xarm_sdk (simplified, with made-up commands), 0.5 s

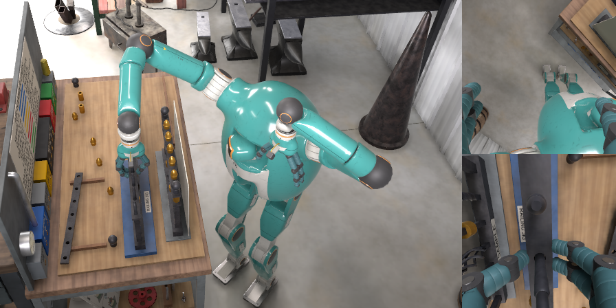R 458 -253 1062, 2 -2 -100, 76 -65 2, 21, tips 0 -18 144, 12 20 146, -12 20 146. L 276 207 1275, 0 0 -100, 0 -100 0, 126, tips 0 75 145, 12 -74 147, -12 -74 147. Base. Camera 1212 689 2446, -55 -39 -73, -63 78 6
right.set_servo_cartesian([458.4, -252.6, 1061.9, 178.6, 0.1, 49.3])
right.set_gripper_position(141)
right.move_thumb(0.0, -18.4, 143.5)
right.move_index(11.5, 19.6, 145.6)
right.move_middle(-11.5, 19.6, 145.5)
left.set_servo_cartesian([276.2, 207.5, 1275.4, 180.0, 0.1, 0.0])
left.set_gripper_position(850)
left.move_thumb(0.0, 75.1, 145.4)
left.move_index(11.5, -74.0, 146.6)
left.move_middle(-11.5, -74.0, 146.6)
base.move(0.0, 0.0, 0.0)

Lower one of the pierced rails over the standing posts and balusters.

right.set_servo_cartesian([458.8, -252.6, 1062.8, 178.6, 0.0, 49.3])
right.set_gripper_position(185)
right.move_thumb(0.0, -22.0, 144.0)
right.move_index(11.5, 21.9, 145.8)
right.move_middle(-11.5, 21.9, 145.7)
left.set_servo_cartesian([275.9, 207.7, 1275.4, 180.0, 0.1, 0.0])
base.move(-0.1, -0.2, 0.0)
